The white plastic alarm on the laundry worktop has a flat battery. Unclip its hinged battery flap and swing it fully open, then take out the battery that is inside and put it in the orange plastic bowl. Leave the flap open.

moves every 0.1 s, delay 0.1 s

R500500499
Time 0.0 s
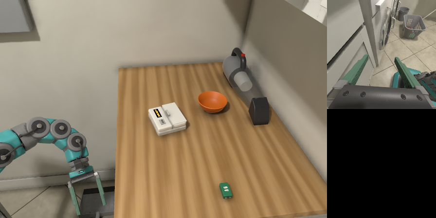C540 R438713365533560427407508465080e369655382

R500498500
R500492500e500492501
R500484499e500483501
R500478499e500478500
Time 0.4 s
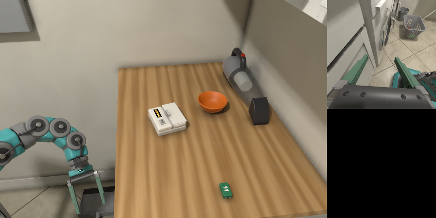C540 R438711365533560427407508465080e369653382

R500474500e500477500
R501473500e500477500
R501477499e500479500
R500480499e500480501
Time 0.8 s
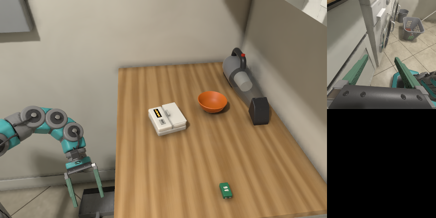C540 R438699366533560427407508465080e369643381

R500480499e500480501
R500479499e500480501
R500480499e500480501
R500483499e500481501
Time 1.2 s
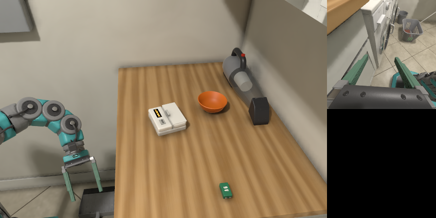C540 R438690365533560427407508465080e369634381

R500489499e500484502
hold
hold
hold
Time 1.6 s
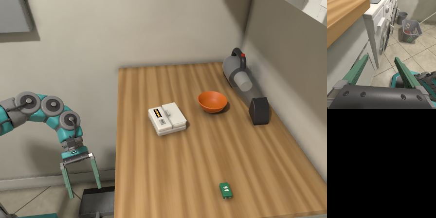C540 R438687365533560427407508465080e369628382

hold
hold
R504497498504497503500e500496491
R508495497508493506500e500492482
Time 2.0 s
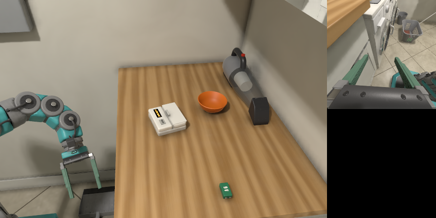C540 R438687365533561428407508464080e369628382

R510494496510491508500e504488472
R510493496511490508500e508487464
R509490498511488507500
R508486500510486504500
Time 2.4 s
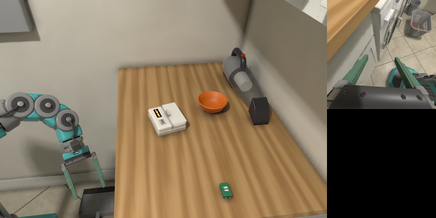C540 R443684364534575443412504452080e371623370

R506481502508484501500
R504478503507483498500
R504476505507484496500
R504475508506484495500
